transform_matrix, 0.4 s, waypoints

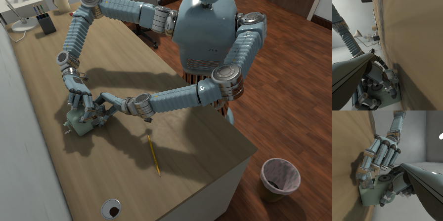R 552 -425 828, 73 -20 -65, 45 86 24, 62, tips 15 45 129, 25 123 128, 7 124 128, -10 64 57, -22 62 51. L 505 -383 780, 61 -61 -50, 71 70 1, 51, tips 16 -37 127, 16 -140 127, 7 -69 81, -9 -64 70, -21 -61 62. Camera 1003 56 1487, -62 -18 -77, -21 98 -6
right matrix: -0.509 0.449 0.734 0.552 0.471 0.860 -0.198 -0.425 -0.720 0.245 -0.649 0.828; gripper: 0.062; thumb: 0.015 0.045 0.129; index: 0.025 0.123 0.128; middle: 0.007 0.124 0.128; ring: -0.010 0.064 0.057; little: -0.022 0.062 0.051
left matrix: -0.346 0.710 0.613 0.505 0.361 0.704 -0.612 -0.383 -0.866 0.010 -0.500 0.780; gripper: 0.051; thumb: 0.016 -0.037 0.127; index: 0.016 -0.140 0.127; middle: 0.007 -0.069 0.081; ring: -0.009 -0.064 0.070; little: -0.021 -0.061 0.062

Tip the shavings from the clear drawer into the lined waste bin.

right matrix: -0.510 0.449 0.734 0.553 0.470 0.860 -0.199 -0.425 -0.721 0.243 -0.649 0.828; gripper: 0.047; thumb: 0.015 0.061 0.129; index: 0.024 0.107 0.127; middle: 0.007 0.109 0.125; ring: -0.010 0.065 0.057
left matrix: -0.427 0.730 0.534 0.507 0.386 0.681 -0.622 -0.385 -0.818 -0.060 -0.572 0.777; ring: -0.009 -0.064 0.071; little: -0.020 -0.061 0.062
